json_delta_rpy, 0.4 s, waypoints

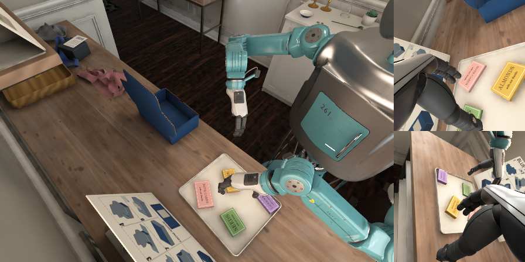R 412 -177 954, 0 0 -100, 38 93 0, 80, tips 15 -1 125, 21 94 126, 4 94 126. L 534 43 918, -1 0 -100, -78 62 1, 85, tips 15 3 125, 22 -97 126, 4 -97 126. Base. Camera 785 209 1575, -29 -53 -80, -90 44 3

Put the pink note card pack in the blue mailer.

{"right": {"position": {"x": 0.2, "y": -0.8, "z": 0.1}, "thumb": {"thumb_x": 0.1, "thumb_y": 0.1, "thumb_z": 0.0}, "index": {"index_x": 0.0, "index_y": 0.2, "index_z": 0.0}, "middle": {"middle_x": 0.0, "middle_y": 0.2, "middle_z": 0.0}}, "left": {"position": {"x": 81.2, "y": -60.5, "z": -23.4}, "rotation": {"roll": -0.2, "pitch": -0.5, "yaw": 20.7}, "grip": 0.91, "thumb": {"thumb_x": 0.0, "thumb_y": 0.6, "thumb_z": 0.0}, "index": {"index_x": 0.0, "index_y": -0.4, "index_z": 0.0}, "middle": {"middle_x": 0.0, "middle_y": -1.5, "middle_z": 0.0}}, "base": {"forward": 0.0, "left": -0.1, "turn_left": 0.0}}
